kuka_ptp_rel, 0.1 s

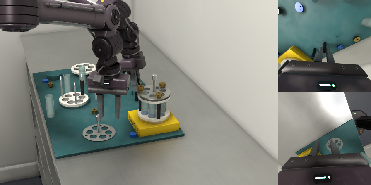R joints 124 60 -135 107 -71 11 70, 451 -337 131, -1 0 -100, -89 46 0, 36. L joints 92 -12 -122 41 -58 22 111, 625 -64 65, 14 -11 -98, 65 76 0, 12. Torso joints 822. Base. Camera 173 -1420 748, 29 85 -44, 95 -32 0

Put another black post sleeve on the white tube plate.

R: PTP_REL {A1 0.28, A2 0.06, A3 0.07, A4 0.09, A5 -0.27, A6 0.15, A7 0.00}
L: PTP_REL {A1 2.31, A2 0.79, A3 -0.03, A4 2.50, A5 -0.28, A6 0.87, A7 1.33}
L: GRIP(7.4)
SET_torso({t1 -1.9})
